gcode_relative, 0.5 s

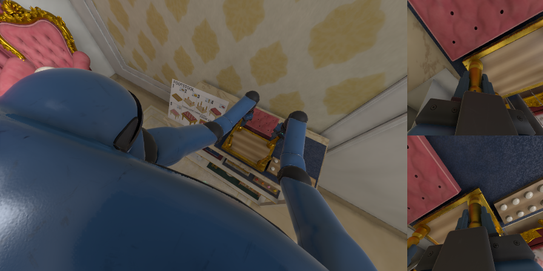R 656 -115 131, 0 0 -100, -34 -94 0, 28. L 655 121 130, 0 0 -100, -63 -78 0, 28. Base. Camera 86 36 881, 40 28 -87, 57 -82 0

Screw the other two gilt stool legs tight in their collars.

T1 G91 G1 X0.6 Y-0.2 Z-0.2 A-0.1 B-0.3 C-61.9 S0.2
T2 G91 G1 X-0.4 Y-0.6 Z-0.2 A0.0 B0.0 C-62.0 S0.5
